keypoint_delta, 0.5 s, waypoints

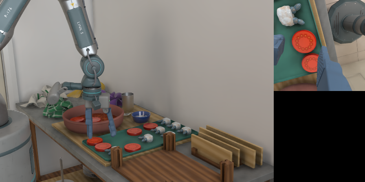R -176 549 1388, -6 100 0, -100 -6 0, 65. Base. Camera 622, -1 28 96, 100 4 0

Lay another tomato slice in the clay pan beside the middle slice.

R506532500 B500500500
